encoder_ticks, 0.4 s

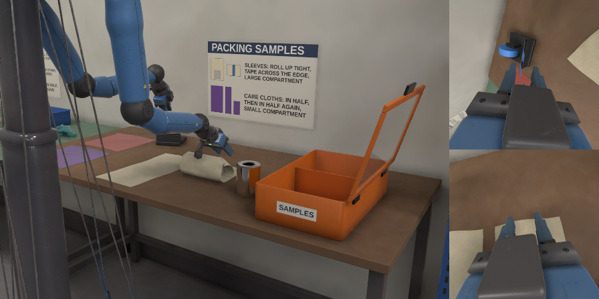R joints 1 -1 80 1 -29 -2, 585 -219 70, 77 0 -64, 0 -100 0, 43. L joints -16 19 81 -21 -72 -51, 654 136 180, 53 21 -82, -76 -30 -57, 34. Torso joints 831. Base. Camera -868 -1178 560, 80 53 -27, 55 -83 0
2055,2035,2958,2061,1723,2030,43,1871,2264,2972,1806,1225,1464,34,831,0,0,2048

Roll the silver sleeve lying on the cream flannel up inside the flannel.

2055,2044,2943,2060,1729,2032,43,1871,2265,2970,1806,1226,1464,34,831,0,0,2048
